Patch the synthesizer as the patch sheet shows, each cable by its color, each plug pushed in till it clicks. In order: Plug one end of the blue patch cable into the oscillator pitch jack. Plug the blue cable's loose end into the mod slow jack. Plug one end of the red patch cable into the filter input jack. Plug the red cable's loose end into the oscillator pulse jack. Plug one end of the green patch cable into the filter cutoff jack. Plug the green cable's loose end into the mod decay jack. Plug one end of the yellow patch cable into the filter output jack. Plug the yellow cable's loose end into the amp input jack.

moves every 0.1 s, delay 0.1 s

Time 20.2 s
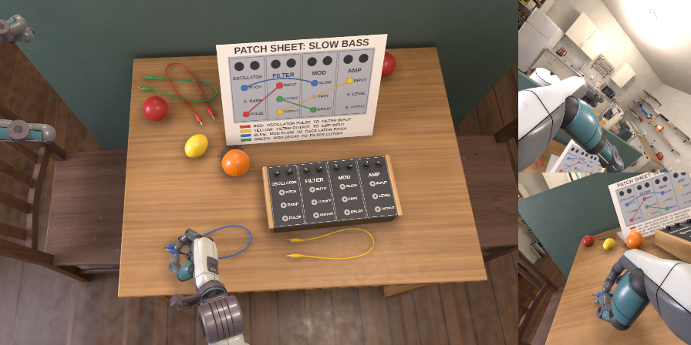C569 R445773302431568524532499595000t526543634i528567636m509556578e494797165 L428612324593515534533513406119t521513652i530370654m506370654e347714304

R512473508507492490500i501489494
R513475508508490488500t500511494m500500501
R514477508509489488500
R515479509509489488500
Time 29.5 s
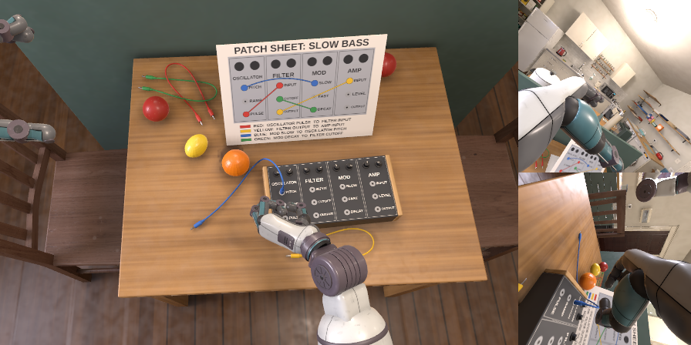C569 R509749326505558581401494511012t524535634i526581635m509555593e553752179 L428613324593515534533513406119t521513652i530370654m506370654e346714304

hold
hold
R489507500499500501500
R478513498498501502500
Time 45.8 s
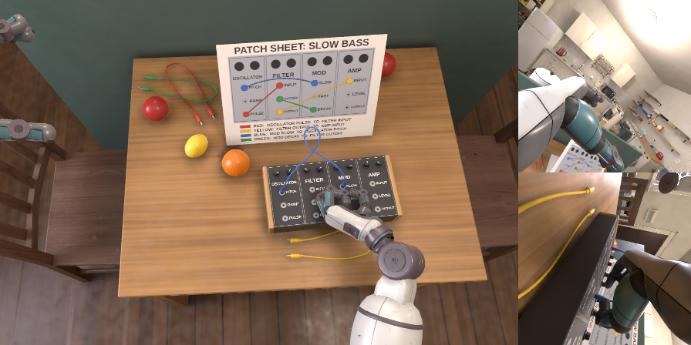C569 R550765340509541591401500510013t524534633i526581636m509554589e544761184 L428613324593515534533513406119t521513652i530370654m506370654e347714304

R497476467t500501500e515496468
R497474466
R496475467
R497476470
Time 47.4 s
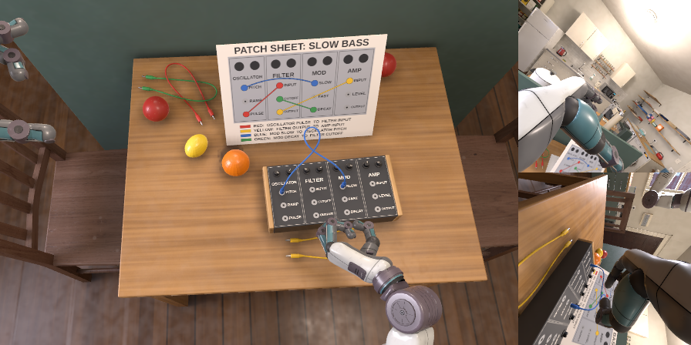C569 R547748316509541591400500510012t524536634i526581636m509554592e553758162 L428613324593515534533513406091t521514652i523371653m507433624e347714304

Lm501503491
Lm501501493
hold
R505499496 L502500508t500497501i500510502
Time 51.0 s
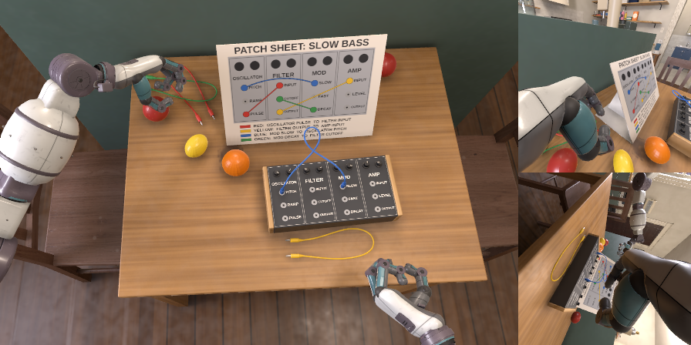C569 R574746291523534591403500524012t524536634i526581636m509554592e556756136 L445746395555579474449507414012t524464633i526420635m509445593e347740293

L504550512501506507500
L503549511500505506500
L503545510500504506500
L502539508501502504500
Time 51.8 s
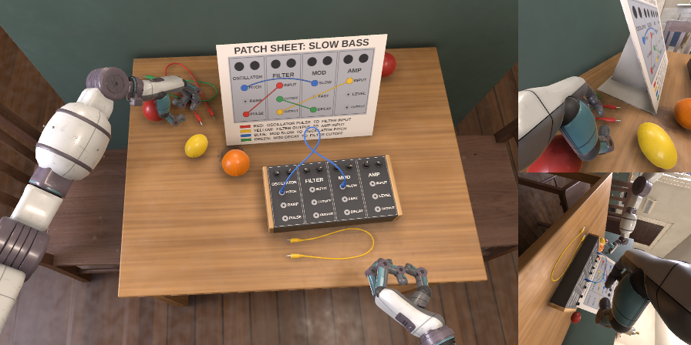C569 R574746291523534591403500524012t524536634i526581636m509554592e556756136 L447782402541585468439500421012t524464633i526420635m509445593e364738296

hold
hold
L510505501
L519510501500500501500
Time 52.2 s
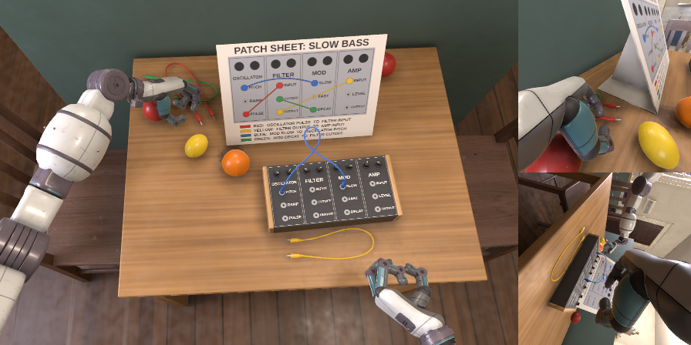C569 R574746291523534591403499524012t524536634i526581636m509554592e556756136 L447783402541586469439500421012t524464633i526420635m509445593e364739296

L517514501
L508515501501499501500
L502510500
hold
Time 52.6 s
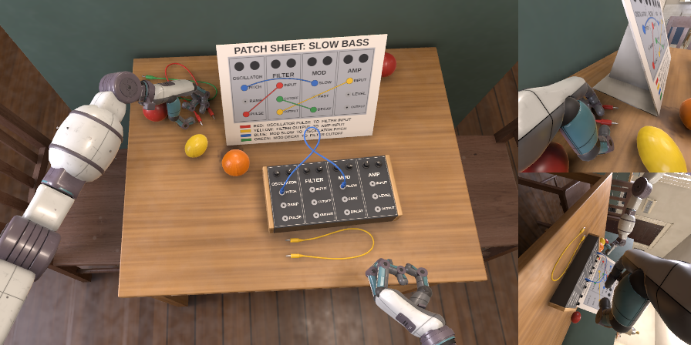C569 R575746291523534591403499524012t524536634i526581636m509554592e556756136 L453788403540586469440500420011t525464633i526420635m509445593e371737296

L500504500t499500501
L500504500i499499500
hold
Lt499499501i500502500
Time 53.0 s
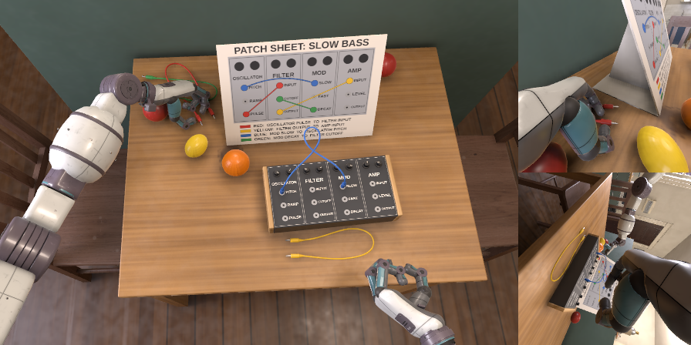C569 R574746291523534591403499524012t524536634i526581636m509554592e556756136 L453788403540586470440500420011t525464633i526420635m509445593e371738296

Lt499496501i500504501
hold
Li500505500
Lt499498500i501505500
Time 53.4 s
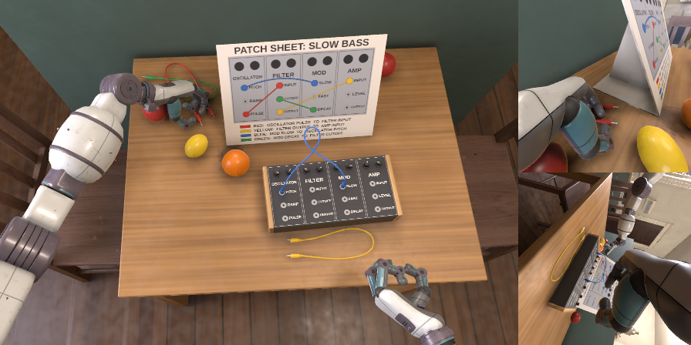C569 R574745291523534591403499524012t524536634i526581636m509554592e556756136 L453788403540586470440500420007t525461633i526423636m509445593e371738296

Lt499498500i501505500
Lt499497500i501505500
Lt499497500i500505500
Lt499496500i500505500
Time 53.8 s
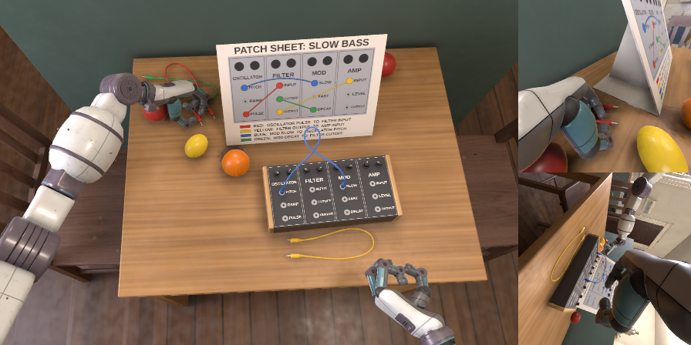C569 R574746291523534591403499524012t524536634i526581636m509554592e556756136 L453788403540586470440500420002t525459633i527429636m509445593e371738296

Lt499501500i500501499
Lt499498499i500503498m500500499
Lt499496499i501505498m500501496
hold
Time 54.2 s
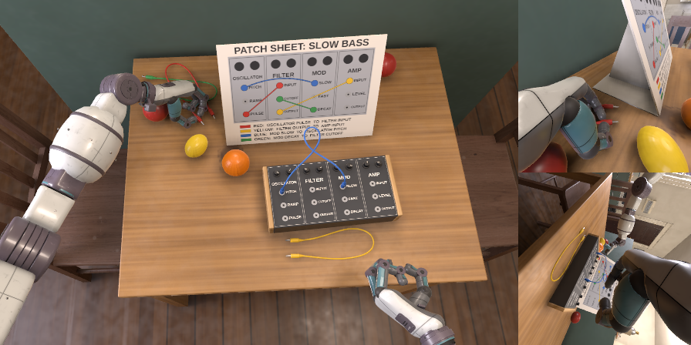C569 R574746291523534591403499524012t524536634i526581636m509554592e556756136 L453788403540586470440500420000t525458632i527431635m509445593e371738296

Lm500500496
Lt499495499m500500496
Lm500500496
Lm500500496
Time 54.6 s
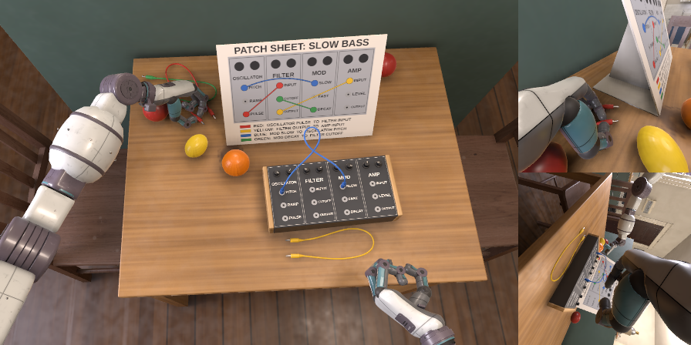C569 R574745291523534591403499524012t524536634i526581636m509554592e556756136 L453788403540586470440500420000t525458633i528433635m509446588e371738296

hold
Lm500500496
hold
Lm500500496
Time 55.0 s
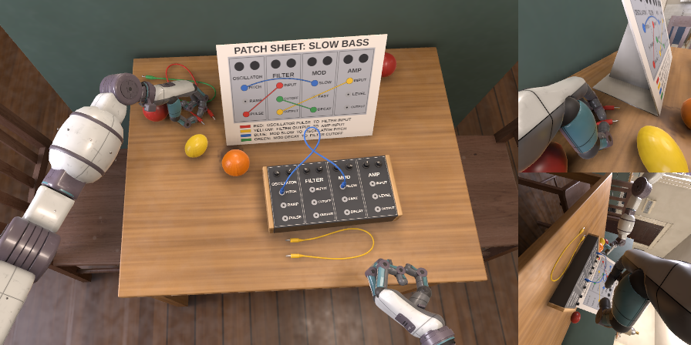C569 R574745291523534591403499524012t524536634i526581636m509554592e556756136 L453788403540586470440500420000t525458633i528433635m509446583e371738296

hold
Lm500499498
Lt500494498i501505498
L500501500t500488495i502511494m500499502
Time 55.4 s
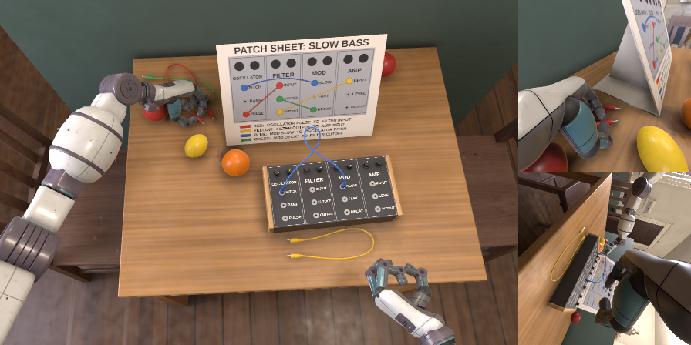C569 R574745291523534591403499524012t524536634i526581636m509554592e556756136 L453788403540586470440500420000t525458633i528433635m509445579e371738296

L500495500t501481490i503517489m500500502
L500486500t502477488i504520487m500500501e492496502
L500477499t502480489i504518488m500500498
L500467495t501484492i503515491m500499497
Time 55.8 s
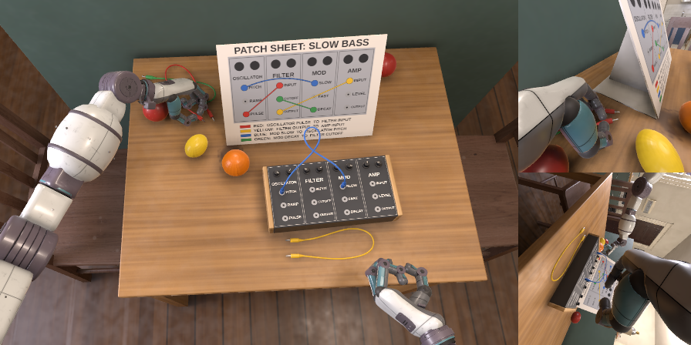C569 R575746291523534591403499524012t524536634i526581636m509554592e556756136 L453784403540586470440500420000t525456633i528433636m509445581e369737296

L500461492t500489494i502512493m500499497
L500456490501501500500t501488494
L501454487501502501500t501485492i503515491
L501452484505505503500t502483491i504517490m500500501
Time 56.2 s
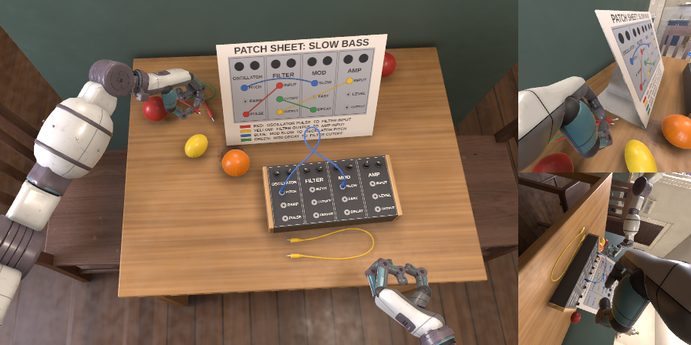C569 R574746291523534591403499524012t524536634i526581636m509554592e556756136 L453767399540587471439501420000t525456633i527433636m509444577e363737297

L502451483509508505500t502481490i504518488
L503452482512509507500t502479488i504520486e484486506
L503452481513510508500t503478487i505521485
L502453482513510508500
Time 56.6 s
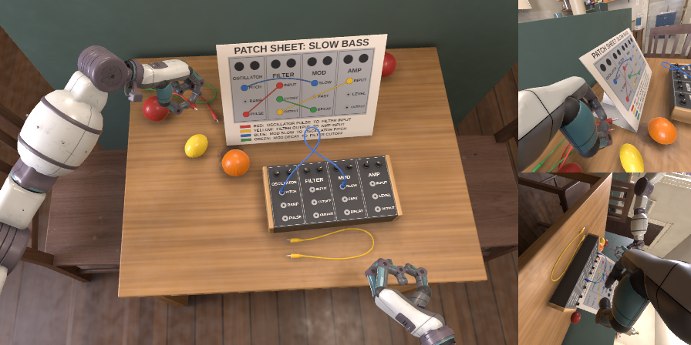C569 R574746291523534591403499524012t524536634i526581636m509554592e556756136 L454747392529594481431506428000t525456633i528433636m509444578e355733298

L502454482513510508500t502478487
L503456482514511508500
L503457483514511508500
L502458483513510508500
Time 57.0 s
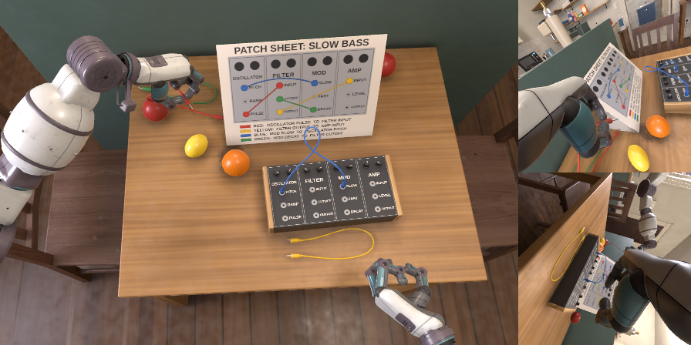C569 R574746291523534591403499524012t524536634i526581636m509554592e556756136 L454727385516599498420511441000t525456633i527433636m509444578e351726301

L502458483513510508500
L502458482514511508500
L502460480514510508500
L502461478513510508500e495478505
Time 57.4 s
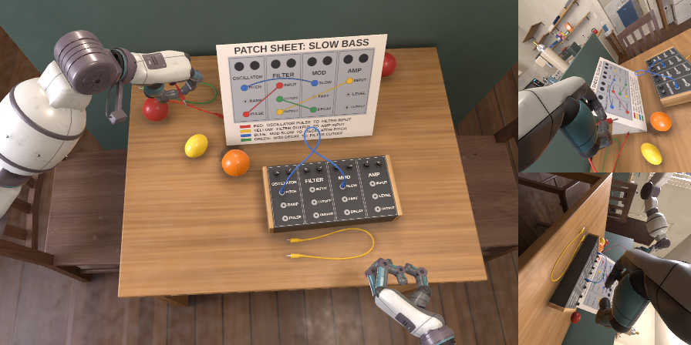C569 R574746291523534591403499524012t524536634i526581636m509554592e556756136 L455709378505598518411512456000t525456633i527433636m509444578e350718303

L502461475513510508500
L502463470514510508500
L502466465513510508500
L502468462513510508500
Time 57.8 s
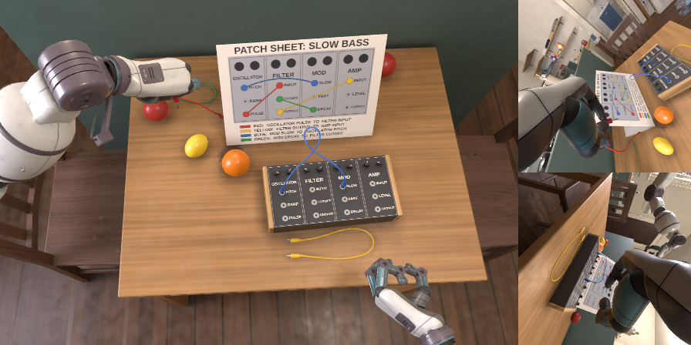C569 R574746291523534591403499524012t524536634i526581636m509554592e556756136 L455693367497592538404509472000t525456633i527433636m509444578e347710305

R500500500 L502472459512509508500
L502476456510508506500
L503480454507506505500
L503483453504503503500
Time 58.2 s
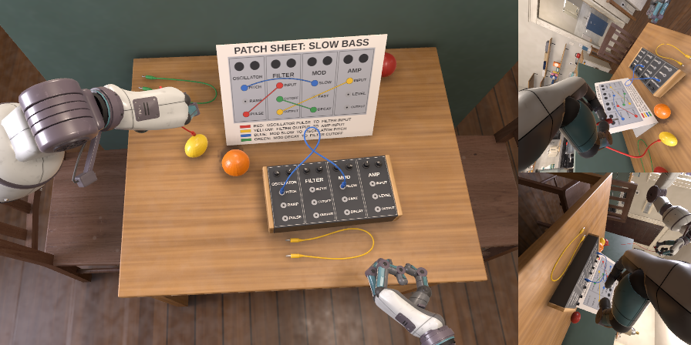C569 R574746291523534591403499524012t524536634i526581636m509554592e556756136 L456681350494584555401503486000t525456633i527433636m509444578e346704306

L503486452
L503488451
L503488451e509488503
L503488452
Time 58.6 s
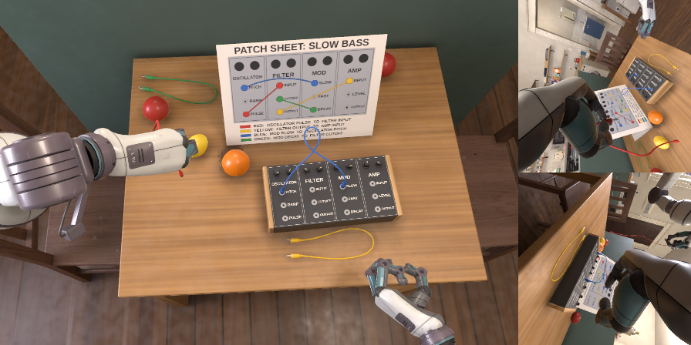C569 R574746291523534591403499524012t524536634i526581636m509554592e556756136 L457675329494582557401501488000t525456633i527433636m509444578e348700307

L502489454
L502490459e506480503
L502492466e501473502
L501495479e501481501
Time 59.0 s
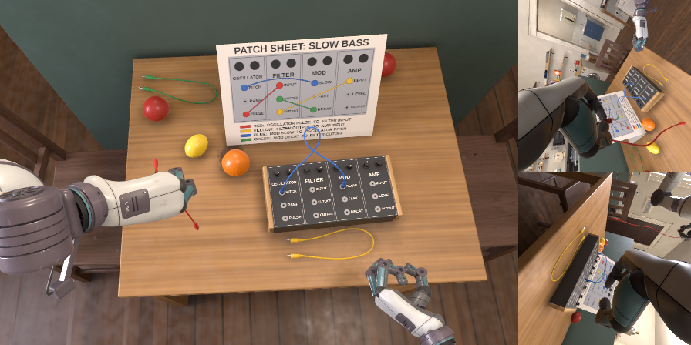C569 R574746291523534591403499524012t524536634i526581636m509554592e556756136 L458671310494582557401501487000t525456633i527433636m509444578e351694308

L501498492
Lt502479488
Lt502482491i504517489m500500499
Lt501486493i503514492m500500498
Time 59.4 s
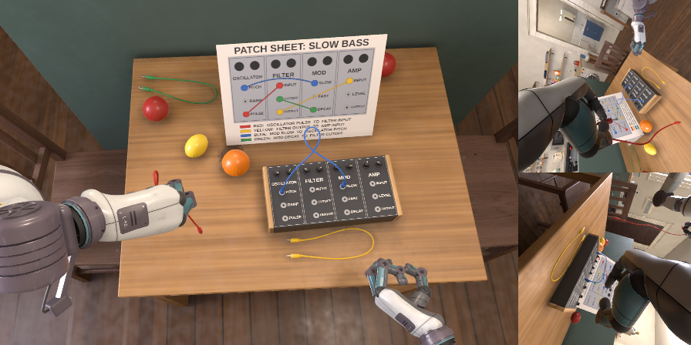C569 R574746291523534591403499524012t524536634i526581636m509554592e556756136 L458670306493582556401501487000t525456633i527433636m509444578e351689308

Lt500490495i502511494
Lm501500500
Lm500500501
hold
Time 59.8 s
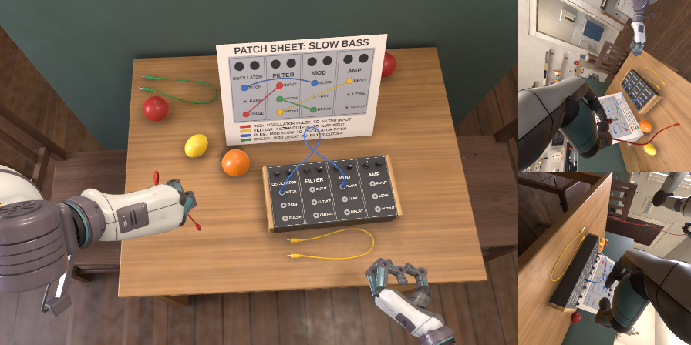C569 R574746291523534591403499524012t524536634i526581636m509554592e556756136 L458670306494582556401501487000t525456634i527433636m509444577e351689308

hold
hold
hold
hold
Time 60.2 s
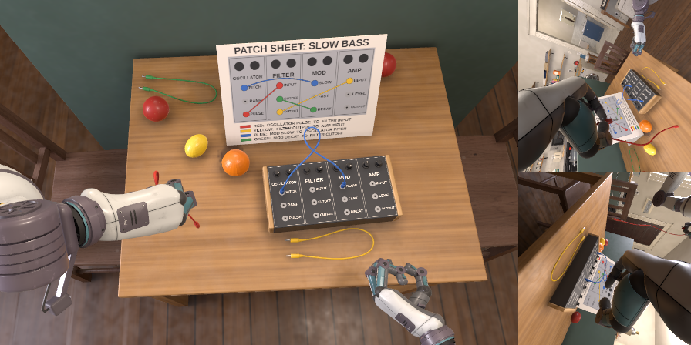C569 R574746291523534591403499524012t524536634i526581636m509554592e556756136 L458670306494582556401501487000t525456634i527433636m509444577e351689308

hold
hold
hold
hold
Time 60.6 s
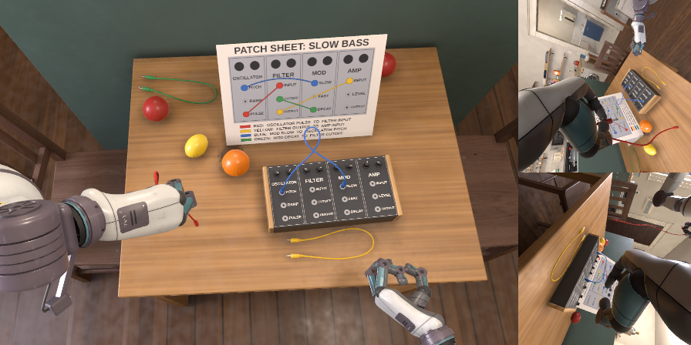C569 R574746291523534591403499524012t524536634i526581636m509554592e556756136 L458670306494582556401501487000t525456634i527433636m509444577e351689308

hold
hold
hold
hold
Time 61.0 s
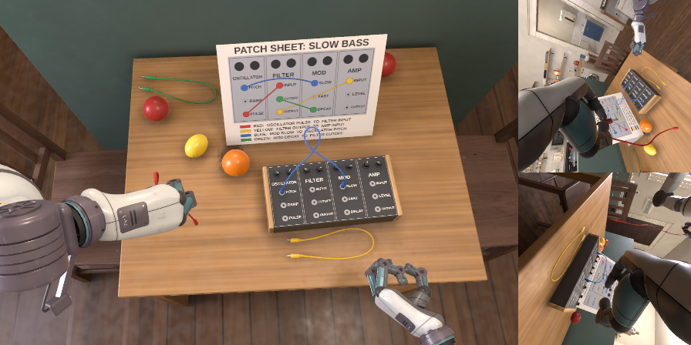C569 R574746291523534591403499524012t524536634i526581636m509554592e556756136 L458670306494582556401501487000t525456634i527433636m509444577e351689308

hold
hold
hold
hold
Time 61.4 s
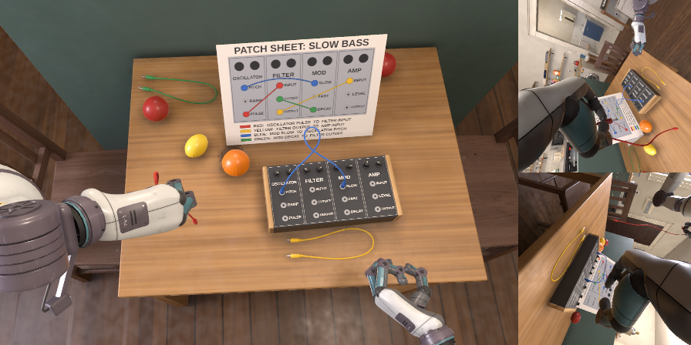C569 R574746291523534591403499524012t524536634i526581636m509554592e556756136 L458670306494582556401501487000t525456634i527433636m509444577e351689308

hold
hold
hold
hold
hold
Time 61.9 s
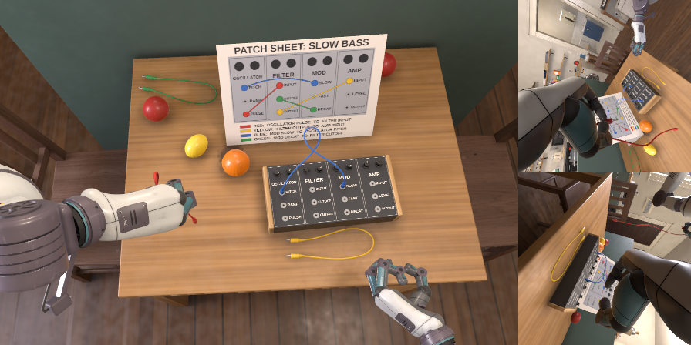C569 R574746291523534591403499524012t524536634i526581636m509554592e556756136 L458670306494582556401501487000t525456634i527433636m509444577e351689308

hold
hold
hold
L500511500
L500522500
